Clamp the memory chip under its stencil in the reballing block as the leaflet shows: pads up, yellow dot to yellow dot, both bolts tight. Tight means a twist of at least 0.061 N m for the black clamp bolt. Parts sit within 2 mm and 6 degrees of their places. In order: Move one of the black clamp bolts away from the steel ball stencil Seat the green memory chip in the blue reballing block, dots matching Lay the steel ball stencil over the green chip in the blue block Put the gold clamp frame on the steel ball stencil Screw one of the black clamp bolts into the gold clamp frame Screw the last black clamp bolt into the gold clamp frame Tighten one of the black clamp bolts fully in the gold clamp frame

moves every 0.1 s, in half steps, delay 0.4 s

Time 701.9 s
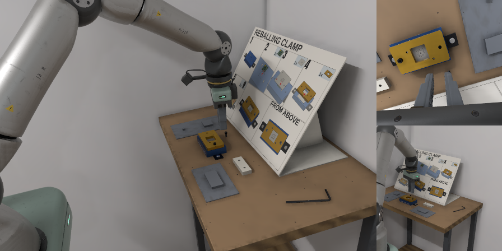C528 R515608448501600500488500599017e449509400

R503530503502482500500
R500520500500496500500
R500508500500500500500
hold
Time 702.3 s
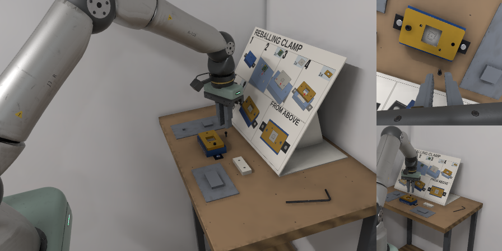C528 R517612452500600500431500572017e456513398

hold
R500508500
R500516500
R500514500
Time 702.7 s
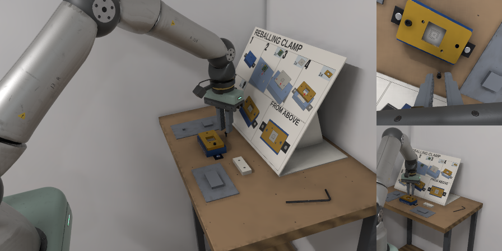C528 R517615452500600500429500571017e457514399

hold
hold
R500500500500500500490
hold
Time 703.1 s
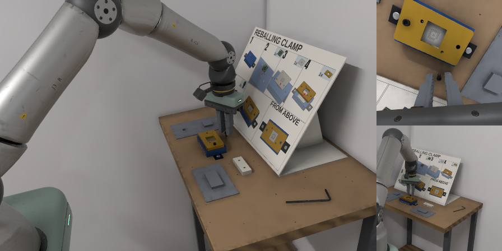C528 R517617452500600500429500571017e457515399

hold
hold
hold
R500500500500500500497
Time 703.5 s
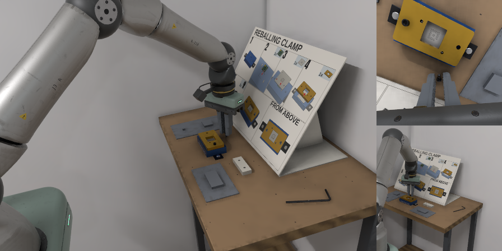C528 R517617452500600500429500571007e457515399

R500500500500500500505
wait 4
R500490500
R500480500
R500466498500496500500
R498458499500486500500
R493466498500454500500
R489482498500420500500e500488484
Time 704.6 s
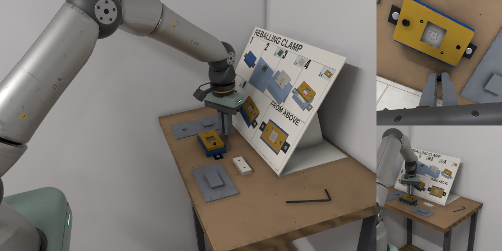C528 R517616452500600500429500571007e457515399

R487494497498402500500
R483498496498396500500
R485500496500394500500
R485500496500392500500
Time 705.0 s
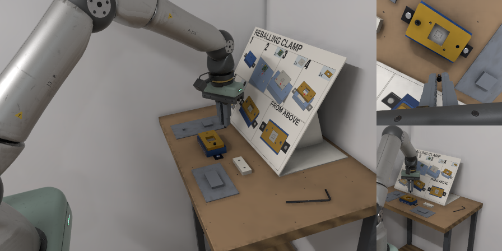C528 R516608451500600500414500550007e456511395

R485500496500392500500
R485500496500392500500
R485500496500392500500
R485500497500392502500
